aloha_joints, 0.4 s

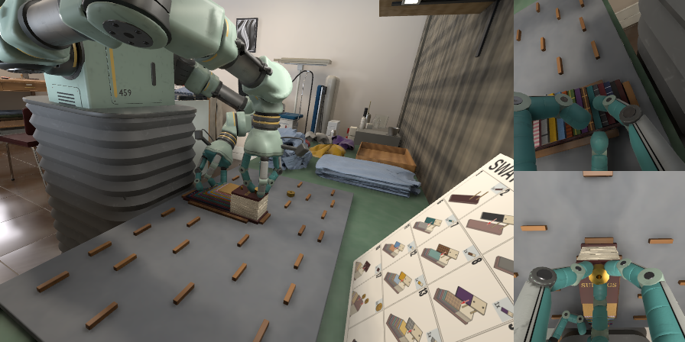R joints 99 9 -111 91 -105 84 -4, 483 12 93, 0 0 -100, -51 -86 0, 18, tips 0 -17 145, 15 7 146, -14 9 146. L joints 52 48 -83 136 -132 51 -102, 303 17 50, 1 -75 -66, -99 -9 9, 9, tips 0 0 146, 16 -10 109, -16 -9 108. Torso joints 345. Base. Camera 693 -482 330, -39 86 -34, 90 44 8
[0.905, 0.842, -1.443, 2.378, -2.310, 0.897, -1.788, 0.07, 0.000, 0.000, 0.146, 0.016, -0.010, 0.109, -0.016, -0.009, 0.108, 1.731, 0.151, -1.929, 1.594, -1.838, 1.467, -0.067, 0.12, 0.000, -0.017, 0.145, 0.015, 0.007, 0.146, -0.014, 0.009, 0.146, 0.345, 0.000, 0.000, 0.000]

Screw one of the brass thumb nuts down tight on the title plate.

[0.897, 0.835, -1.455, 2.362, -2.318, 0.906, -1.789, 0.11, 0.000, 0.008, 0.151, 0.016, -0.009, 0.109, -0.016, -0.009, 0.108, 1.733, 0.149, -1.925, 1.593, -1.838, 1.474, -0.031, 0.02, 0.000, 0.004, 0.133, -0.017, -0.006, 0.124, 0.012, -0.011, 0.125, 0.345, 0.000, 0.000, 0.000]
